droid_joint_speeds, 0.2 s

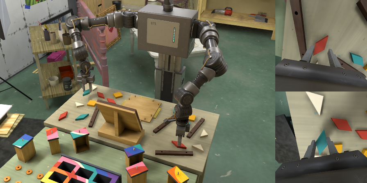R joints 85 63 -116 111 -62 -13 119, 400 -436 880, 0 0 -100, -27 96 0, 36. L joints 87 24 -125 69 -54 9 -120, 598 291 861, 0 0 -100, -98 -18 0, 47. Torso joints 824. Base. Camera 1756 539 1948, -77 -33 -55, -40 91 1

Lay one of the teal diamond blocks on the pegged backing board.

[0.13, -0.59, -0.17, 0.52, -0.06, -0.19, -0.04, 0.70, 0.01, 0.00, 0.00, 0.01, -0.01, 0.01, 0.00, 0.57, -0.008, 0.000, 0.000, 0.00]
